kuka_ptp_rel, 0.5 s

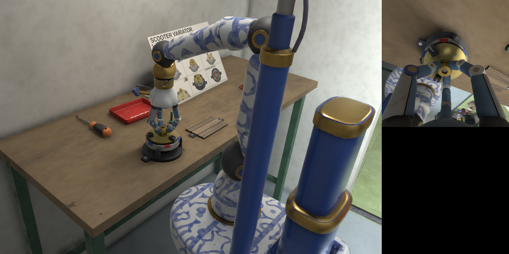R joints -43 -9 -39 123 -6 63 99, 364 1 89, 1 0 -100, -3 -100 0, 21, tips 0 -19 146, 15 7 145, -15 12 146. Torso joints 413. Base. Camera -329 700 667, 55 -67 -50, -75 -66 6

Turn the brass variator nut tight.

PTP_REL {A1 1.64, A2 0.23, A3 1.50, A4 -0.07, A5 0.25, A6 0.18, A7 10.04}
GRIP(5.4)
SET_thumb({thumb_x 1.0, thumb_y 0.4, thumb_z -0.1})
SET_index({index_x -0.5, index_y 2.3, index_z 0.1})
SET_middle({middle_x -0.7, middle_y -2.3, middle_z -0.5})
